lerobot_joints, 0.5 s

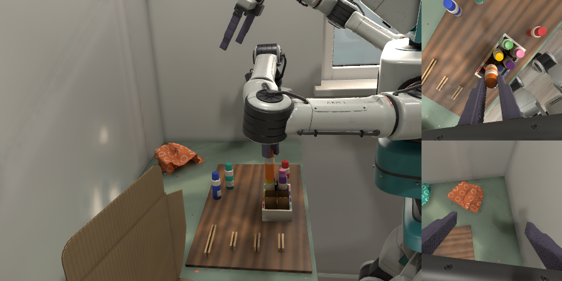R joints 119 26 -83 60 -94 95 -147, 641 -210 441, 50 0 -87, 0 -100 0, 128. L joints 95 36 -80 111 -80 100 -132, 398 124 198, -1 0 -100, -47 -88 1, 21. Torso joints 348. Base. Camera 95 1050 631, 43 -82 -37, -90 -44 -7
{"right_j1.pos": 118.7, "right_j2.pos": 25.9, "right_j3.pos": -82.6, "right_j4.pos": 59.5, "right_j5.pos": -94.2, "right_j6.pos": 95.4, "right_j7.pos": -146.6, "right_grip.pos": 100, "left_j1.pos": 95.4, "left_j2.pos": 35.6, "left_j3.pos": -80.4, "left_j4.pos": 110.5, "left_j5.pos": -80.5, "left_j6.pos": 100.5, "left_j7.pos": -131.8, "left_grip.pos": 17, "t1.pos": 347.6, "forward.pos": 0.0, "left.pos": 0.0, "turn_left.pos": 0.0}

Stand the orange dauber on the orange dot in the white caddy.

{"right_j1.pos": 118.7, "right_j2.pos": 25.9, "right_j3.pos": -82.7, "right_j4.pos": 59.6, "right_j5.pos": -94.2, "right_j6.pos": 95.4, "right_j7.pos": -146.6, "right_grip.pos": 100, "left_j1.pos": 87.1, "left_j2.pos": 36.6, "left_j3.pos": -85.7, "left_j4.pos": 113.1, "left_j5.pos": -90.7, "left_j6.pos": 93.6, "left_j7.pos": -131.7, "left_grip.pos": 14, "t1.pos": 347.7, "forward.pos": -0.3, "left.pos": 0.0, "turn_left.pos": 0.0}
